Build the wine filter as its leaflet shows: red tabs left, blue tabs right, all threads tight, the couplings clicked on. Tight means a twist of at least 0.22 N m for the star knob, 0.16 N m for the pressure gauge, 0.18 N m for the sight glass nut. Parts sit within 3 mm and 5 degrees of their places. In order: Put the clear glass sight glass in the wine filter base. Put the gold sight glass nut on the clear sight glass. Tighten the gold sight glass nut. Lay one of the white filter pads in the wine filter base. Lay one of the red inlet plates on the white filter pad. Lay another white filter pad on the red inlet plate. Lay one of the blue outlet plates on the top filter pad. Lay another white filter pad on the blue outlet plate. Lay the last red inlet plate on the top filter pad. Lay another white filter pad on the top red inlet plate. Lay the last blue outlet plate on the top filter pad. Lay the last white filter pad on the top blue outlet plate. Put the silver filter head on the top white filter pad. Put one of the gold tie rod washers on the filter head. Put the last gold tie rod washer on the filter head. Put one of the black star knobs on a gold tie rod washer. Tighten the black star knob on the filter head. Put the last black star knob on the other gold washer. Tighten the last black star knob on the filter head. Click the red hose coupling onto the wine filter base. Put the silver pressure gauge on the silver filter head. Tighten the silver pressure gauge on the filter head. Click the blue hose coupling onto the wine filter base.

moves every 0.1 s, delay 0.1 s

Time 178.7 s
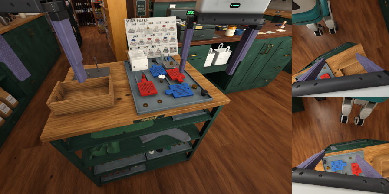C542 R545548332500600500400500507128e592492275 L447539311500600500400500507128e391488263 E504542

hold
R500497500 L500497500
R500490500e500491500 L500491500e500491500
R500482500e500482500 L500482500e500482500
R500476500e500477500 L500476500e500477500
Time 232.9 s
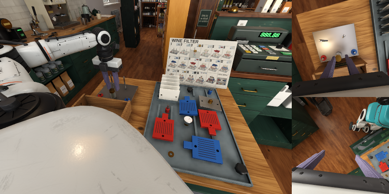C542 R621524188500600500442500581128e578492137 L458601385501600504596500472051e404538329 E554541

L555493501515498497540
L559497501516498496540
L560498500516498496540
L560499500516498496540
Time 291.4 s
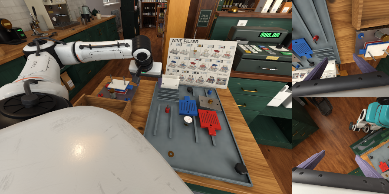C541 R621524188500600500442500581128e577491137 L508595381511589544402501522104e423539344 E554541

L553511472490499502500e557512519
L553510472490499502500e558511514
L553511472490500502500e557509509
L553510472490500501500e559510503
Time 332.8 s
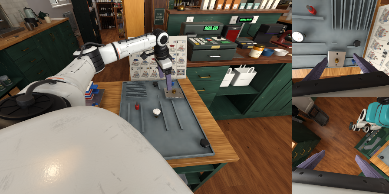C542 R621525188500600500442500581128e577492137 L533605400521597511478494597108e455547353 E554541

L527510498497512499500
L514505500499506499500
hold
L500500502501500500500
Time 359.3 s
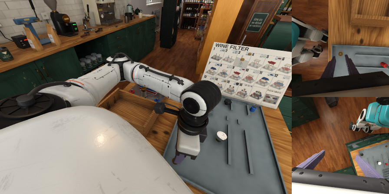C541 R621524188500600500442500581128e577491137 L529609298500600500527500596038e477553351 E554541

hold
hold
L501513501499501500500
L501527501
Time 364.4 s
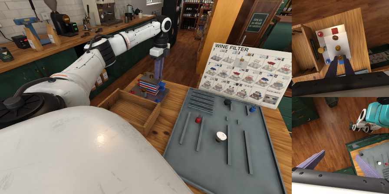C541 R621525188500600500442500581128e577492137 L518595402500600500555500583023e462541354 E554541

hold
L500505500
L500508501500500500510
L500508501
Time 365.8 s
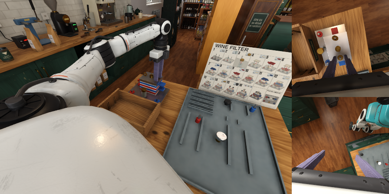C542 R621525188500600500442500581128e577492137 L518596402500600500555500584032e462541354 E554541

Re500500500 L500480499e503489500
L500489500
hold
hold
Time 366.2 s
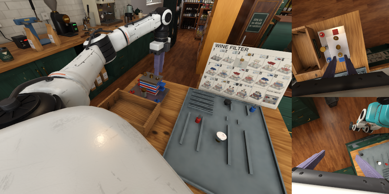C541 R621525188500600500442500581128e577492137 L518588402500600500555500583032e463537354 E554541

hold
B500500496
B500500485
B500500469
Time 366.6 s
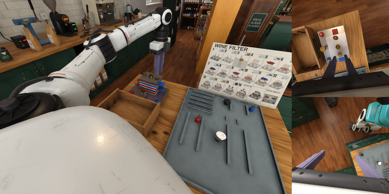C542 R621525188500600500442500581128e578492137 L518588402500600500555500583032e462537354 E554541

R500500498 L502499499 B500500454
B500500442
R501501499 L502499499 B500500435
L501500500 B500500432
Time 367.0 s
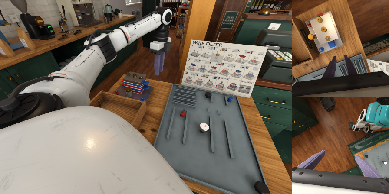C542 R621525187500600500442500581128e579492139 L519588402500600500555500583032e460537353 E554541

R500500500 B500500432
B500500437
B500500446
B500500458
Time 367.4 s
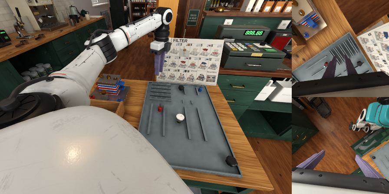C541 R621525187500600500442500581128e579492139 L519588402500600500555500583032e461537354 E554541

L499500501 B500500473
B500500489
R499500502 L498500501
hold
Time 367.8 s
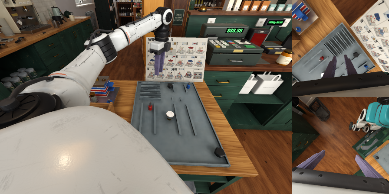C541 R621525187500600500442500581128e577492137 L519588402500600500555500583032e464537354 E554541

hold
R501500499
hold
hold
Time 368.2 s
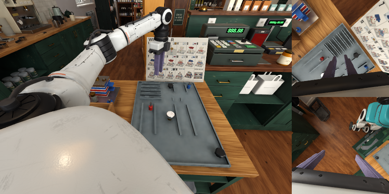C541 R621525188500600500442500581128e577492137 L518588402500600500555500583032e463537354 E554541

hold
L504493503501494498500
L510490506502487495518
L518504511502476491500
L523523515502468487500
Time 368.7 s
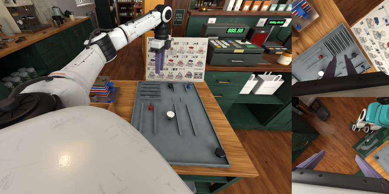C541 R621525188500600500442500581128e577492137 L520585403503600501547497588032e464537354 E554541

L525534518501464485500
L525536518500464483500
L524533516499467484500
L521529514498471485500
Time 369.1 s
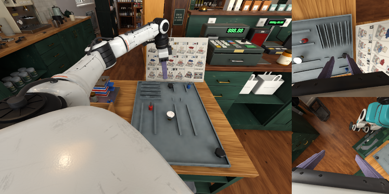C542 R621525188500600500442500581128e577492137 L531598410522597509496492600050e462544354 E554541

L517522512497478487500
L511516509498484491500e497507499
L506508504499492495500e497501500
hold
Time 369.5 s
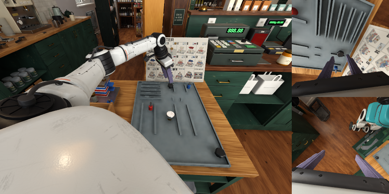C542 R621525188500600500442500581128e577492137 L538608415534593515461499592050e461549353 E554541

hold
L500500500500500500500
hold
hold
L504511501
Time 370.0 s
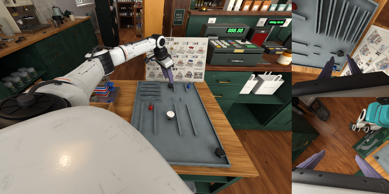C542 R621524188500600500442500581128e577492137 L539608416536592516459500591050e460549353 E554541

L508522503
L510525504
L508521504
L506514503501500500500
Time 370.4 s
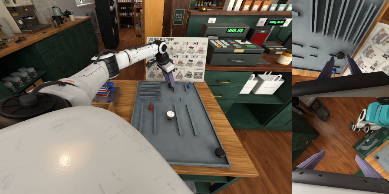C542 R621524188500600500442500581128e577492137 L542617417536592515459500591050e464552353 E554541

L503509502501500500460
L502505501501500500460
L501502501500500500460
L500500500
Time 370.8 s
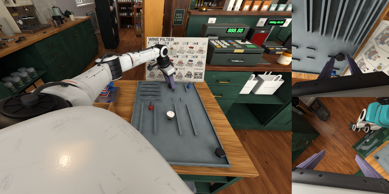C542 R621524188500600500442500581128e577492137 L543620418536592516460499591047e467554352 E554541

L500499500500500500464
hold
hold
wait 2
L491485499499496501500
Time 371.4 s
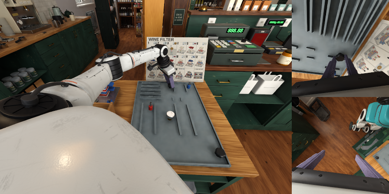C542 R621524188500600500442500581128e577492137 L543620418536592516460500591035e468554352 E554541

L481472497497491502500
L464470495495484503500
L450477493493477504500
L441481492493473504500
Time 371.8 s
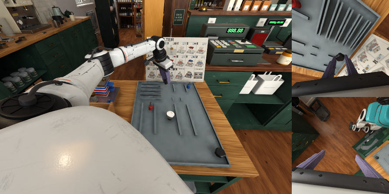C541 R621524188500600500442500581128e577492137 L532610416529594518443502582035e459550353 E554541

L439483491493471504500
L438484491494470504500
L437484491495470505500
L437483491496470505500
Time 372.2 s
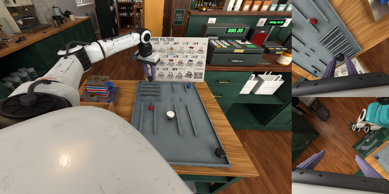C541 R621524188500600500442500581128e577492137 L506602413516597520414503550035e440545351 E554541

L438483491497470504500
L438483491499470504500
L437483491500470504500
L437483491501469504500
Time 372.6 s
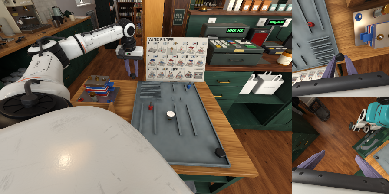C542 R621524188500600500442500581128e577492137 L479595409500598522400499507035e425540345 E554541

L438483491502469503500
L438483492503470503500
L438482492504471503500e476494481
L438482491506471504500e477496479
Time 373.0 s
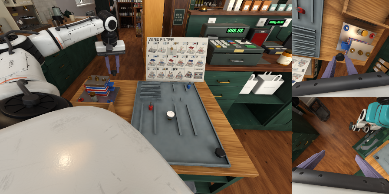C541 R621524188500600500442500581128e577492137 L451587405486596523408495462035e412534336 E554541

L440484491507471503500e478493477
L444491492507473503500
L451498493506477503500
L469509496504486502500
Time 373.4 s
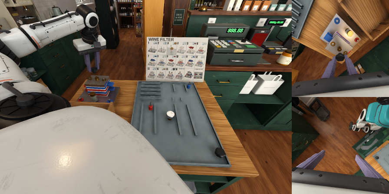C541 R621524188500600500442500581128e577492137 L426581402472593524431498428035e402531327 E554541

L486517498502494501500
L496513500
hold
L500500500
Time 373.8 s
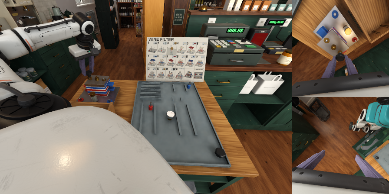C542 R621524188500600500442500581128e577492137 L420586401469592524438499421035e399530323 E554541

hold
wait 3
L499502501
L498504501
L498505501501500500500
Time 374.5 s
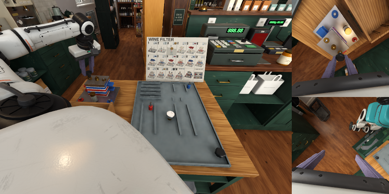C541 R621524188500600500442500581128e577492137 L420587401469592524438499422035e399530323 E554541

L498505501
L499506501500500499500
L499506501
L499506500
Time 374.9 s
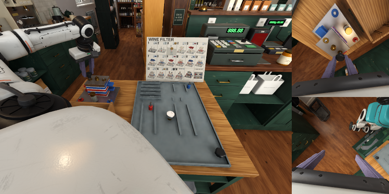C541 R621524188500600500442500581128e577492137 L419589402469592524438500421035e399530322 E554541

L500506500
hold
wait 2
L501502500500500500514
hold
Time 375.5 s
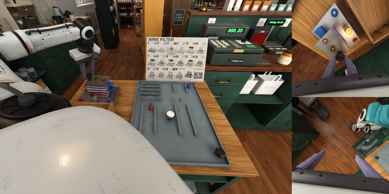C541 R621524188500600500442500581128e577492137 L419591402469592524438500421035e399530322 E554541

hold
hold
hold
hold
L500500500502492496500
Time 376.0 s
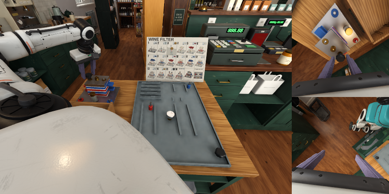C542 R621524188500600500442500581128e577492137 L419591401469592524438500421049e399530322 E554541

L500501500504478490500
L500501500504468486500
L501501500503465486500e502508504
L501500499503465487500
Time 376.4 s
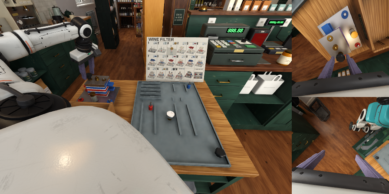C541 R621524188500600500442500581128e577492137 L419591401475595520463510407049e399531323 E554541

L501500499502464487500
L500500499501464488500
L501500500500464489500
L501501500499463490500
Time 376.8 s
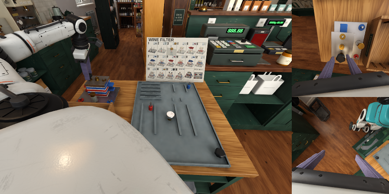C541 R621525188500600500442500581128e577492137 L419592401485598512519514403049e400533325 E554541

L501500499498463491500
L501500499498464491500
L501500500497466492500
L500500500497474495460
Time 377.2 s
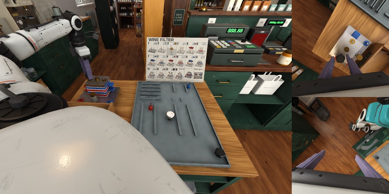C542 R621525188500600500442500581128e577492137 L420592401496600503569506428049e402534327 E554541

L500500500499488498460
L500500500500498500460
hold
L500500500500500500465
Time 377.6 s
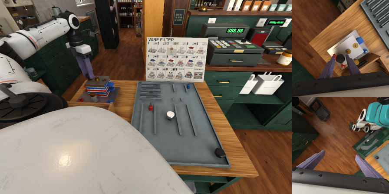C542 R621525188500600500442500581128e577492137 L420592401500600500584500446035e403534328 E554541

hold
hold
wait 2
L500500500500523500500e500502500
L500500500500546500500
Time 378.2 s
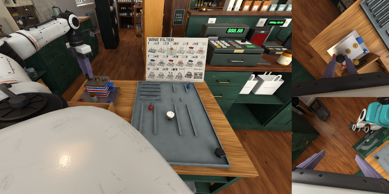C541 R621525188500600500442500581128e577492137 L420592401500600500584500446035e403534328 E554541

L500500500500554500500
L500501500500554500500
L500500500500555500500
L500500500500555500500e500504501
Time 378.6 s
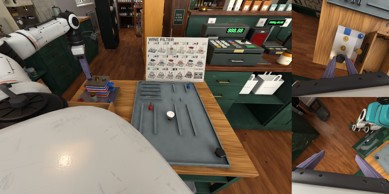C541 R621525188500600500442500581128e577492137 L420592401500600500525500403035e403534328 E554541

L500500500500555500500
L500500501500555501500
L500500501500554501500
L500500501500554500500
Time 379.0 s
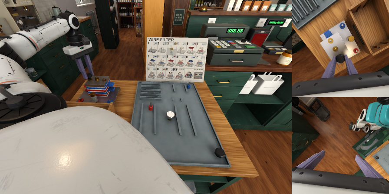C541 R621525188500600500442500581128e577492137 L420592401500600500446500416035e403535328 E554541

L500500501500555500500
L500500501500555500500
L500500501500555500500
L500500501501555501500
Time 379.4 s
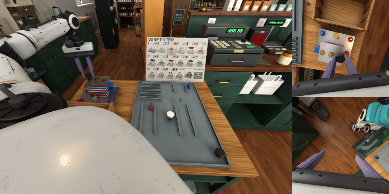C541 R621525188500600500442500581128e577492137 L420592401500600500402500482035e403534328 E554541

L500500501501555501500e499503499
L500500501500555500500
L501500501500555500500
L501500501501555501500
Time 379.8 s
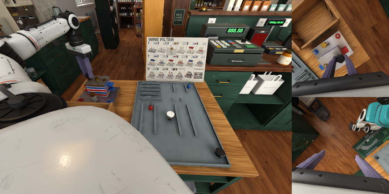C541 R621524188500600500442500581128e577492137 L420592401500600500420500560035e403535328 E554541

L501500501501555500500
L501500501501554500500
L501500501501554500500
L501500501501555500500
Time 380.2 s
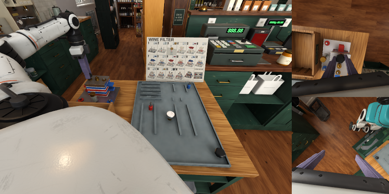C541 R621524188500600500442500581128e577492137 L420592401500600500490500599035e403534328 E554541

L501500501501555500500e499504500
L501500500501555500500
L501500500501555500500
L501500500500555500500
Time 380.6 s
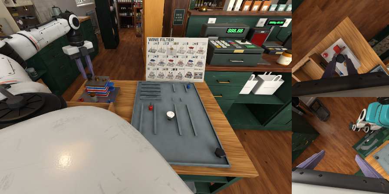C542 R621525188500600500442500581128e577492137 L420592401500600500566500575035e403535328 E554541

L501500500500555500500
L501500500500551500510
L500500500500532500500
L500500500500512500500
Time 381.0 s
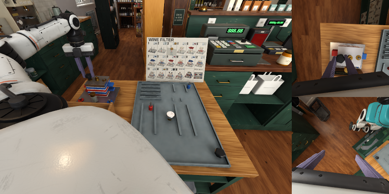C541 R621525188500600500442500581128e577492137 L420592401499600500600501505035e403534328 E554541

hold
hold
L500500500
hold
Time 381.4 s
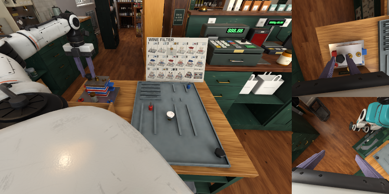C541 R621525188500600500442500581128e577492137 L420592401500600500600500494045e403534328 E554541

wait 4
L499500500
hold
hold
hold
L500500500500477500500
L500500500500454499500
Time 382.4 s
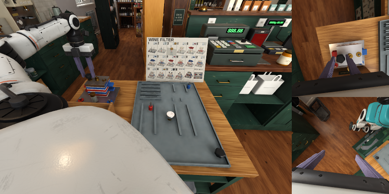C541 R621525188500600500442500581128e577492137 L420592401499600500600501495045e403534328 E554541

L500500500501445499500e498503498
L500500499500445500500
L500500500500445500500
L500500500500445500500
